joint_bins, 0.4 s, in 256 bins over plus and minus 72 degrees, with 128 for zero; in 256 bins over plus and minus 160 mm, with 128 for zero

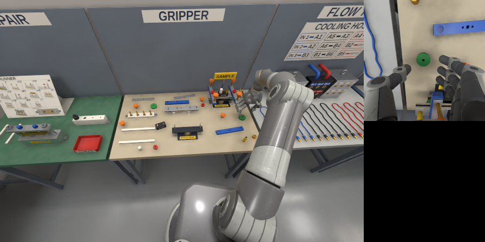R joints 20 64 13 59 -33 70 -129, 754 -169 941, -1 0 -100, -22 97 0, 66, tips 0 -46 176, 30 44 178, 0 44 178, -30 44 178. Torso joints 866. Base. Camera 13 168 1726, 59 10 -80, 17 -99 0

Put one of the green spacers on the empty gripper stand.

128 134 128 125 128 124 129 111 128 128 128 128 128 128 128 128 128 128 128 128 128 128 128 128
